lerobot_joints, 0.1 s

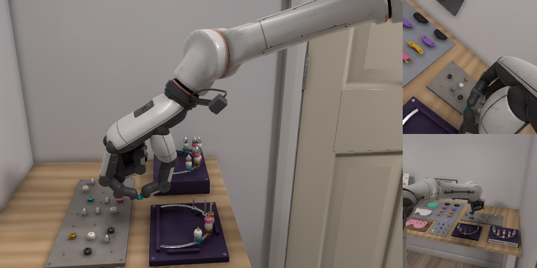R joints 35 9 102 15 42 -53, 601 -289 67, 1 -1 -100, 98 -17 2, 0, tips 24 52 155, 26 80 157, 9 64 89, -14 61 79, -31 59 72. Torso joints 329. Base. Camera 737 351 440, -35 -87 -36, -93 37 1
{"j1.pos": 35.2, "j2.pos": 9.0, "j3.pos": 102.0, "j4.pos": 14.6, "j5.pos": 42.3, "j6.pos": -52.7, "grip.pos": 0, "thumb_x.pos": 24.3, "thumb_y.pos": 52.3, "thumb_z.pos": 154.7, "index_x.pos": 26.3, "index_y.pos": 79.8, "index_z.pos": 156.7, "middle_x.pos": 9.0, "middle_y.pos": 63.7, "middle_z.pos": 89.2, "ring_x.pos": -14.4, "ring_y.pos": 61.2, "ring_z.pos": 79.4, "little_x.pos": -31.1, "little_y.pos": 59.4, "little_z.pos": 72.3, "t1.pos": 329.5, "forward.pos": 0.0, "left.pos": 0.0, "turn_left.pos": 0.0}

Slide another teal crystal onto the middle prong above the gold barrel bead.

{"j1.pos": 37.0, "j2.pos": 1.3, "j3.pos": 109.4, "j4.pos": 14.6, "j5.pos": 44.5, "j6.pos": -55.0, "grip.pos": 0, "thumb_x.pos": 25.3, "thumb_y.pos": 59.1, "thumb_z.pos": 151.6, "index_x.pos": 26.9, "index_y.pos": 74.3, "index_z.pos": 154.2, "middle_x.pos": 9.0, "middle_y.pos": 63.6, "middle_z.pos": 88.9, "ring_x.pos": -14.6, "ring_y.pos": 61.9, "ring_z.pos": 79.0, "little_x.pos": -30.2, "little_y.pos": 58.7, "little_z.pos": 73.2, "t1.pos": 329.4, "forward.pos": 0.2, "left.pos": 0.0, "turn_left.pos": 0.0}
